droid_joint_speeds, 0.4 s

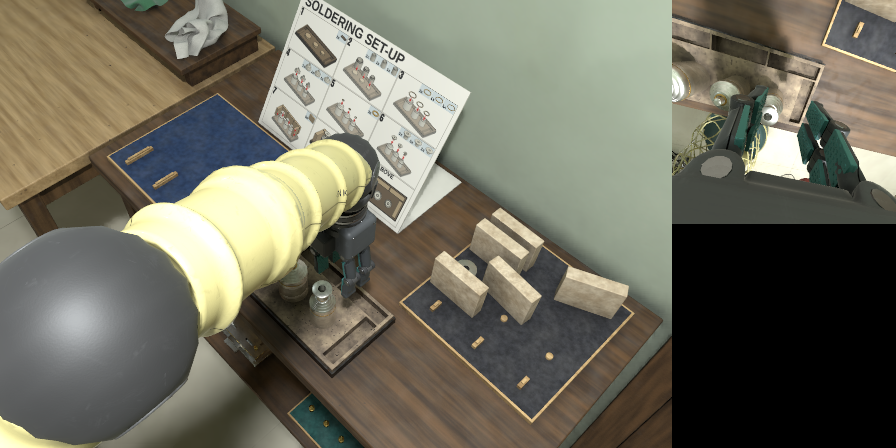R joints 161 30 3 115 -38 -52 29, 634 -378 164, 0 0 -100, -19 -98 0, 48. Torso joints 505. Camera 198 -687 977, 49 36 -79, 60 -80 0

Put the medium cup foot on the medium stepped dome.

[-0.18, 0.10, 0.00, -0.40, -0.01, -0.15, -0.17, 0.35, 0.000]
